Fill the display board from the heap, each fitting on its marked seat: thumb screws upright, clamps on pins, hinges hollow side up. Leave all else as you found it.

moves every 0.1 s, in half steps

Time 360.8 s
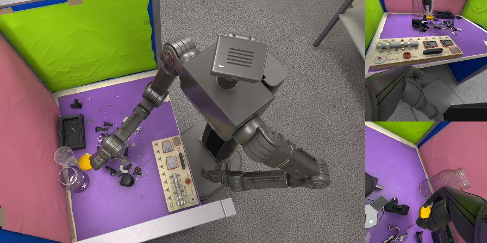C570 R412830323491597523419506441016t513519604i513559605m505536562r491534556l482533550e476793389 L541839321508572569588462530081t513510603i518411604m503410605r489410602l476412586e625765297

R444536632498592514500e542512503
R469522589501558510500
R486512549501532506500
hold
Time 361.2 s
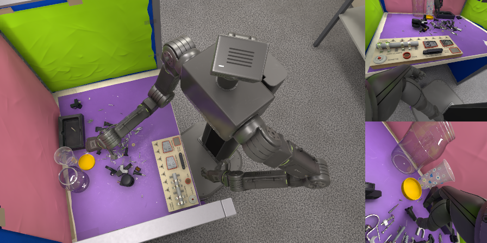C570 R405835339495597524403501478016t513519604i513559605m505536562r491534556l482533550e481795390 L541839321508572569588462530081t513510603i518411604m503410605r489410602l476412586e625765297

hold
hold
hold
hold
R499514508492500499500t500504500i500496500
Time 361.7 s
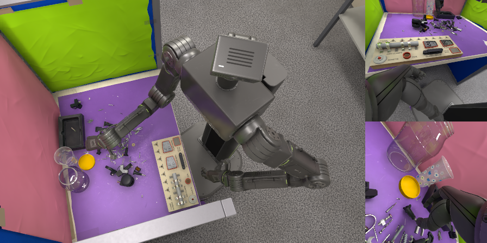C570 R405835340495597525402500480016t513519604i513559605m505536562r491534556l482533550e481795390 L541839321508572569588462530081t513510603i518411604m503410605r489410602l476412586e625765297

R498528514486498498500t500504499i500496499r500500499
R498544516484498498500t500501500i500498500r500499500e500502532
R498550516484498496500t500502500i500498500e492498537
R501548510t500505499i500495499m500500498r500500498l501500498e484496532
